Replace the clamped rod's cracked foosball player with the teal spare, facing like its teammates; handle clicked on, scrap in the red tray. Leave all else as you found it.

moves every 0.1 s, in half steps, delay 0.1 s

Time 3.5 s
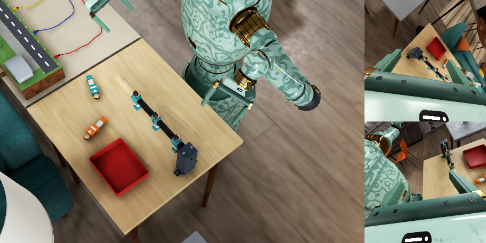C561 R457838542571539441431520430110e442858628 L542824437451577460414462534110e620834461

hold
B500502501
B499508502
L503500499 B498515504
B498523506
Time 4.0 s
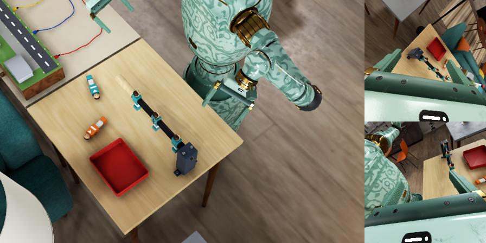C561 R459838539571538442432520430110e444858624 L545824435451577459413463533110e623834458

R505498498 B497530508
L501500498 B496536510
B495541512
B495545513
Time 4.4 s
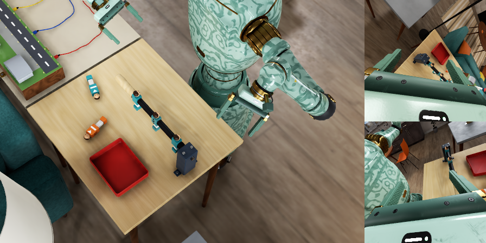C561 R468838526573539443433520428110e449858614 L556824425452577458413462531110e632834452

B495548513
B495551514
B494552514
B494551514
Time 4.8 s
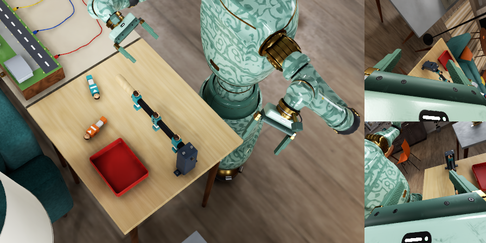C561 R484838506575539446436520426110e461858593 L576824408454577456411462527110e650833438

B494550514
B495548514
B496543512
B496538511
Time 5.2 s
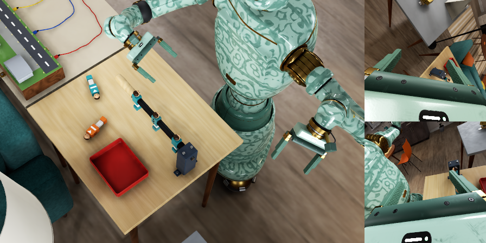C561 R501838486577539450440520423110e475858572 L597824392455577454410462524110e670833425

B496533509
B497527507
B498519505
B499511504
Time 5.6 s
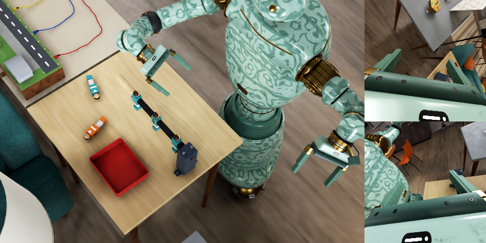C561 R512838474578539452442520421110e484858558 L611824382456577453410462521110e683833417

hold
hold
hold
hold
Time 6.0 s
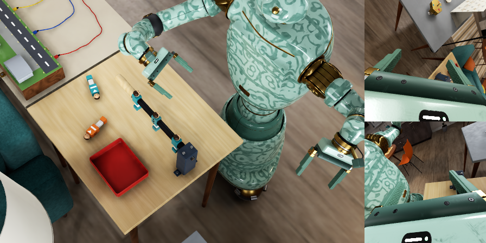C561 R513838473579539452442520421110e486858555 L612824381457577453410462521110e686834415

hold
hold
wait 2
R502498501498500499500
R503494499497500497500
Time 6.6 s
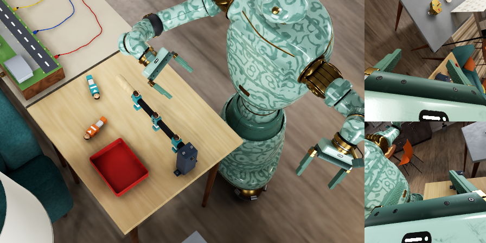C561 R513838473579539452442520421110e486858556 L612824381457577453410462521110e686833415

R504488500494500493500e500502504
R505484498491502490500e500502511
R506478496486502486500e501506513
R506470496484504481500e501508513
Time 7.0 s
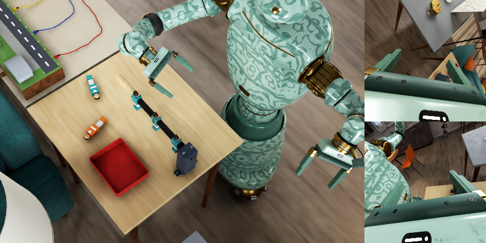C561 R514835472580531449442519421110e486859556 L612824381457577453410462521110e686833415

R504464495484506476500e502510516
R501456496481506471500e503510519
R497450497479508466500e504512521
R491444496479512461500e506512524
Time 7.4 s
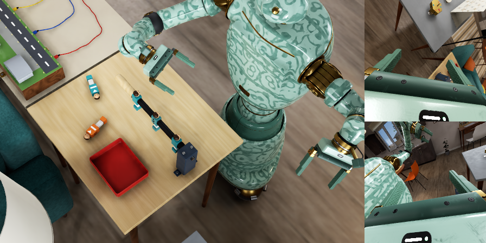C561 R515827471582509443443520420110e486860560 L612824381457577453410462521110e686833415

R480438496481516456500e507514526
R468436498483518450500e506514528
R454438497486520443500e508514529
R437442496490524438500e509514532
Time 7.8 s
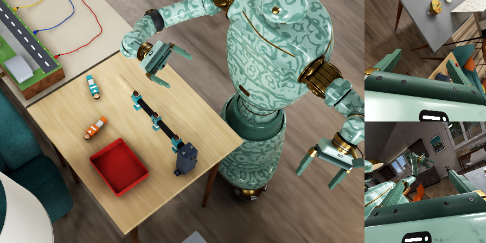C561 R510814470572475435442529424110e487863565 L612824381457577453410462521110e686834415

R420452496495528436500e509514532
R405468494502530430500e510514534
R393490492508530426500e510514534
R385516491513530423500e512512535
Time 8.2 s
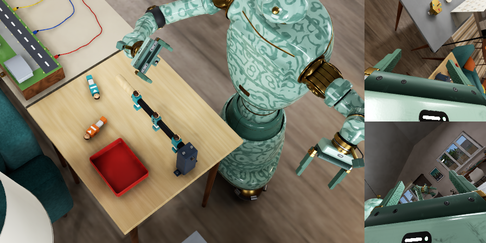C561 R492805469537447424448556436110e489865572 L612824381457577453410462521110e686834415

R384544493522530423500e512510535
R389574492531528422500e513510538
R401604495537526422500
R418630500543524425500e514506536
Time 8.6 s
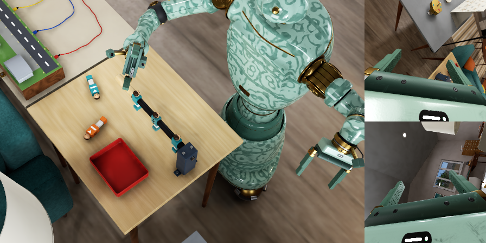C561 R468817467491455411478588457110e491867580 L612824381457577453410462521110e686834415

R437648512549520427500e514504536
R458656529551516432500e515504538
R471650551550514440500e518504546
R474628576545512451500e524502553
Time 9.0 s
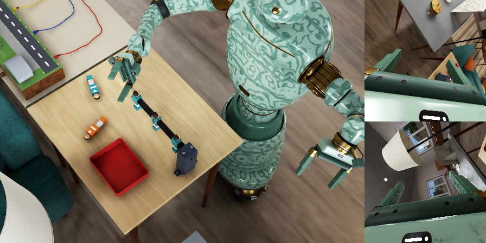C561 R456849471465500406524597491110e494868588 L612824381457577453410462521110e686834415

R474602597539508462500e529500561
R478576610532506470500e534496565
R487556609527502476500e532490565
R499538601524496482500e530484559
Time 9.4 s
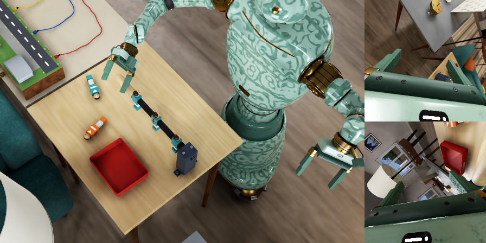C561 R451869492465534413549586514110e500868601 L612824381457577453410462521110e686834415

R509526590521490485500e527480552
R518514578518488488500e525478546
R522516574519486490500e521474545
R523500561514484493500e514472536
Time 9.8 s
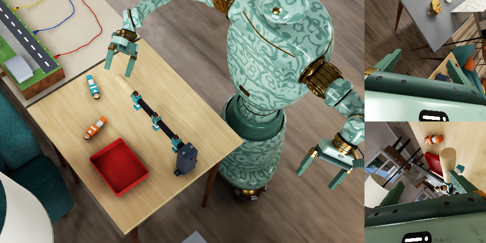C561 R454874511475549417557577529110e507864613 L612824381457577453410462521110e686834415

R525494546511484494500e512474530
R525490536508486497500e508476523
R521488528505488498500
R519490523503488497500
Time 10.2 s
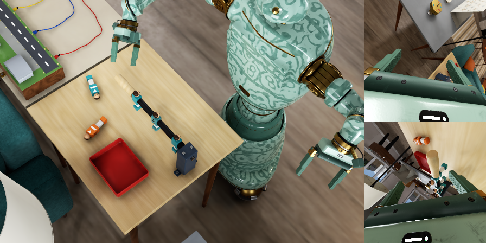C561 R459873520486556418556572541110e510859619 L612824381457577453410462521110e686834415

R515492517503490497500
R509494510503494499500
R505496504
hold
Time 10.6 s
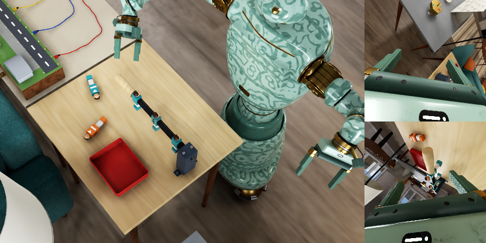C561 R462872523492558419554571545110e511857622 L612824381457577453410462521110e686833415

hold
hold
R499508493500500500492
R497520481500500500474
R496538468
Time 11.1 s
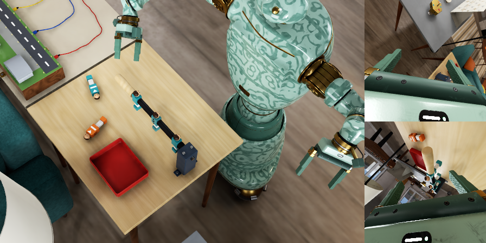C561 R462872523492558419554571545103e510857621 L612824381457577453410462521110e686833415

R495550459500500500481
R495556453
R494556450502502501493
R496548451
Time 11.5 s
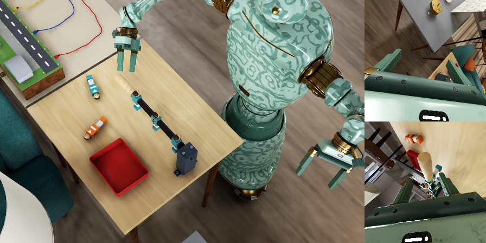C561 R461882514493558419554570546065e507861616 L612824381457577453410462521110e686833415

R496538455500500500500
R495528464
R498520473
R500510485
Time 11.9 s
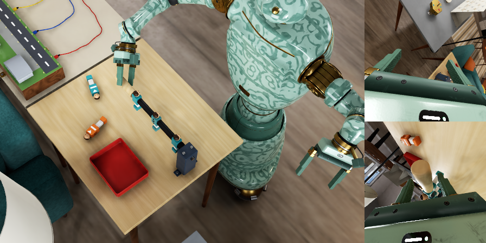C561 R460891505493559419554570546058e505869607 L612824381457577453410462521110e686833415

R500502496499500502497
hold
R502500501500500500460
R502500501500500500460
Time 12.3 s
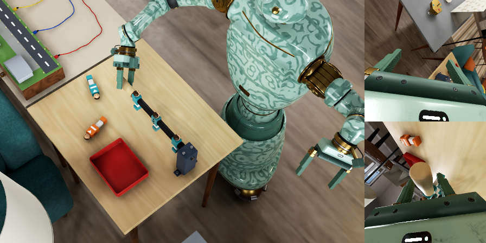C561 R459893503492558419554571546055e505870605 L612824381457577453410462521110e686833415

R500498500500500500467
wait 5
R501498503
hold
hold
hold
R494498509
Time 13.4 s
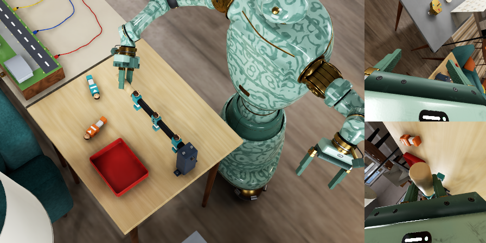C561 R460893503492559419554571546033e505870605 L612824381457577453410462521110e686833415

R487498516
R479498526
R474500533
R469500539
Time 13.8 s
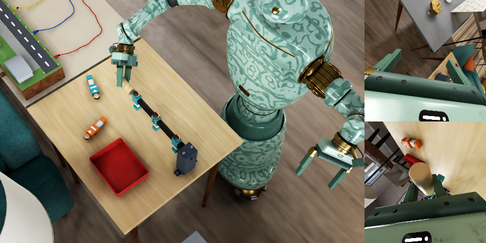C561 R457892506492558419554571546033e505869607 L612824381457577453410462521110e686833415

R465498544502500501500
R464502546508500507500
R464508546516500515500
R468512543529500524500
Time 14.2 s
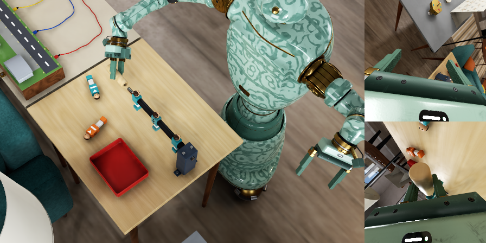C561 R450893515491560421552571548033e505866610 L612824381457577453410462521110e686833415

R471514540541500533500
R473514541546498540500
R473516541546498542500
R471514540546498540500
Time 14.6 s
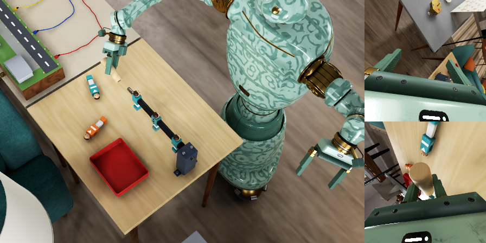C561 R443896524476575439536565567033e503859613 L612824381457577453410462521110e686833415

R471512540546498540500e495496496
R473510541546498540500e499506493
R473510541546498540500
R472508538546500542500
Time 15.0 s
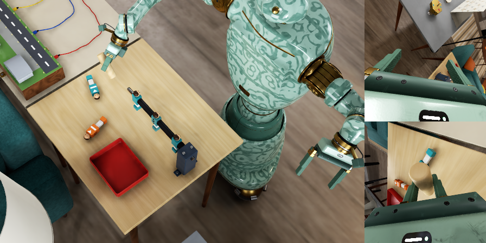C561 R437899533453581465517547587033e502857612 L612824381457577453410462521110e686833415

R472506538546500542500
R472506538546498540500
R474508537545498539500
R479522530538498535500
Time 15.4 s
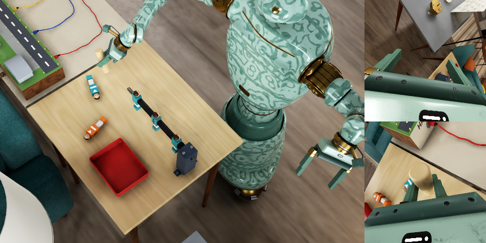C561 R430900542427569494505514599033e502861610 L612824381457577453410462521110e686833415

R487536523527500524500
R493538512514500512500
R499534504
R502526501
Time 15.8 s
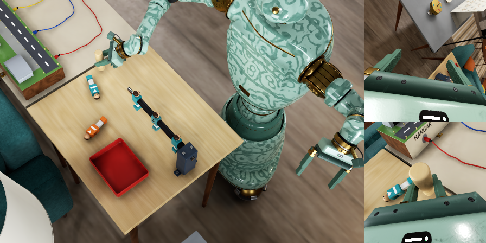C561 R427906546418557504503498600033e504865608 L612824381457577453410462521110e686833415

R502520501
hold
R502506501
hold
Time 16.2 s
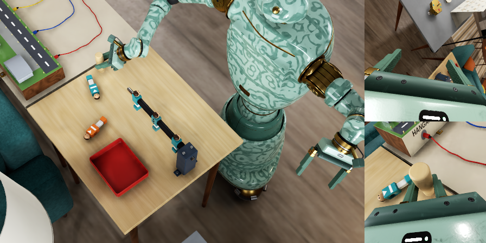C561 R427910546418556504503498600033e504867607 L612824381457577453410462521110e686833415

hold
R500504500501500498525
R503500499501500498526
R511494500
R520484499
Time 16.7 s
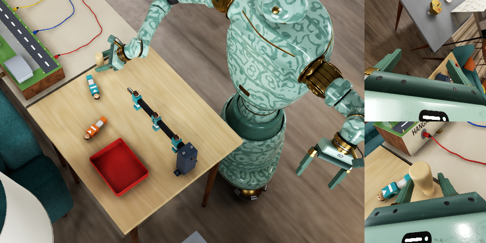C561 R428910546418557504503497600059e504867607 L612824381457577453410462521110e686833415

R538474498
R552466495500498500500
R565468487500490500500
R576474477500482500497
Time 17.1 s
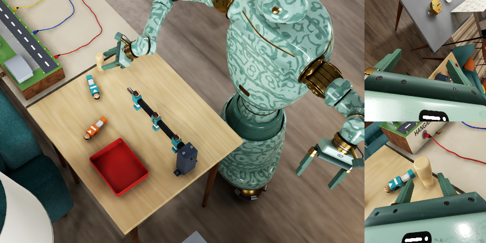C561 R436904545418557503502498600059e505865610 L612824381457577453410462521110e686833415

R584478462500476500500
R586480451500470500500
R583480438500466500500
R578480430501464498500
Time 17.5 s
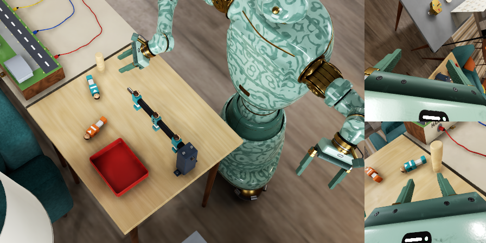C561 R454900536419557487483498598056e507862615 L612824381457577453410462521110e686833415

R570480422499464497500
R566480416498464499500
R558478409498464499500
R550478406500464500500
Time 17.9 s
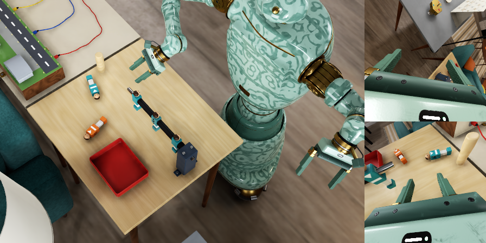C561 R469895519425557466458498591056e507866611 L612824381457577453410462521110e686833415

R540480410500468500500
R530484419498472499500
R519488441498480499500
R510492463498488499500
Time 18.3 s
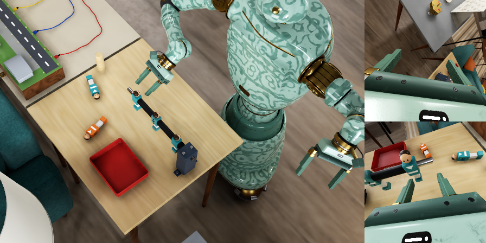C561 R477892501434557451439499580056e504874599 L612824381457577453410462521110e686833415

R505496483500494500500
hold
hold
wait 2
R496504494
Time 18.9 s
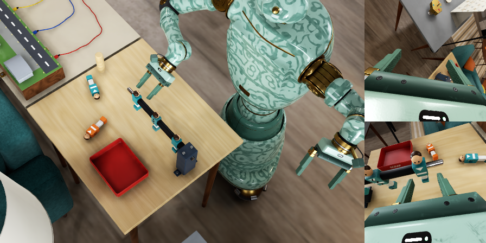C561 R478891498436558449436499577056e503875596 L612824381457577453410462521110e686833415

R491510486499498502496
R484516476
R478522474498500499494
R479522477498500499500
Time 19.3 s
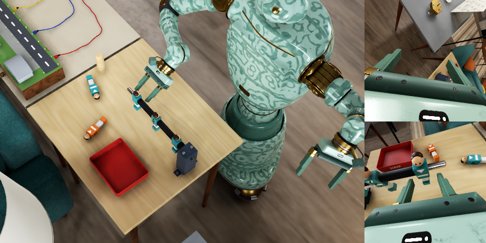C561 R476893495436557448436498577056e503876594 L612824381457577453410462521110e686833415

R484514485
R493506495
R498502499
hold
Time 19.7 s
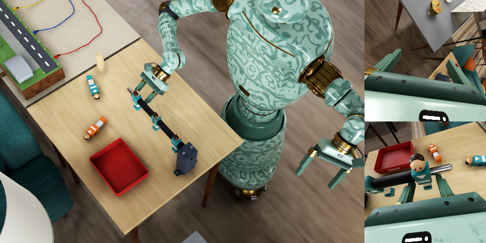C561 R472897491437557448436499577050e503877591 L612824381457577453410462521110e686833415

R500500500500500500460
R502498501500500500460
R502498501500500500490
R500498500500500500490
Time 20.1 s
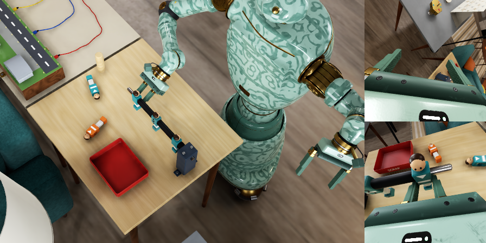C561 R472897491437557448436499577031e503877591 L612824381457577453410462521110e686833415

R500500500500500500490
hold
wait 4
R491498512
R481498525
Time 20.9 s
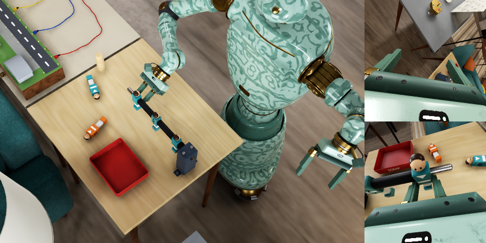C561 R472897491437557448436499577031e503877591 L612824381457577453410462521110e686833415

R466498542
R454500557
R450500562
R455500558
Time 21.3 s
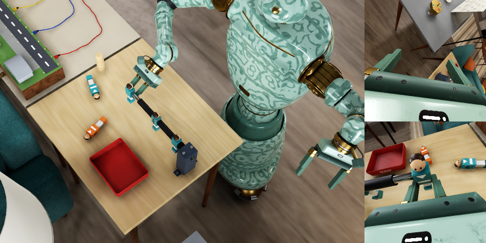C561 R463897503437557447436499576031e501866604 L612824381457577453410462521110e686833416

R462500552500502500500
R465500551500508500500e504466534
R467502560500524500500e509484525
R471508572500540500500e512498518
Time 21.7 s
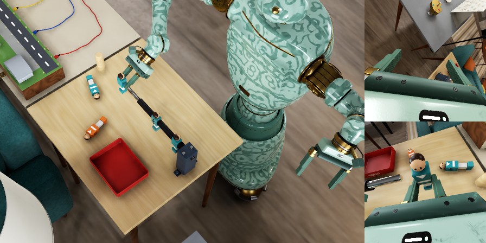C561 R456897512435557450439499579031e501859610 L612824381457577453410462521110e686834415

R474510582500550500500e515510510
R475510589500558500500
R476512594502562501500
R479516591502560501500
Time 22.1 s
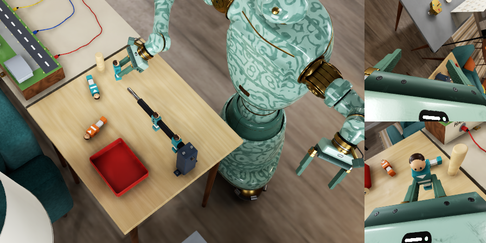C561 R450899530421557477472500596031e504859614 L612824381457577453410462521110e686834415

R484528571502548501500
R491540548500532500500
R497540525500518500500
R501534507
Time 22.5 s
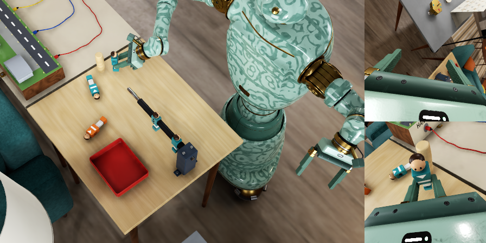C561 R447906544418557502502499600031e507866613 L612824381457577453410462521110e686834415

R502526501
R500518500
R500510500
R503504499
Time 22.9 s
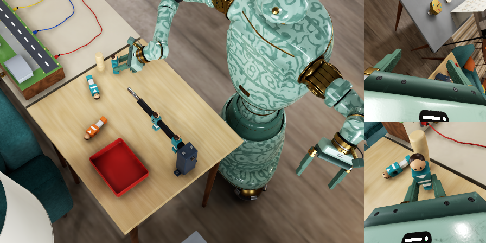C561 R447911544418557504504499600031e509868612 L612824381457577453410462521110e686834415

hold
hold
R503502499501498498521
R504500500501498498522
R511492500
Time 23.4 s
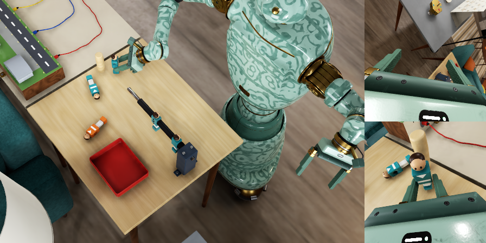C561 R447911544418557503503499600051e509869611 L612824381457577453410462521110e686834415

R524482499498500499503
R541470495
R553460485495502496500
R557456460484502485500
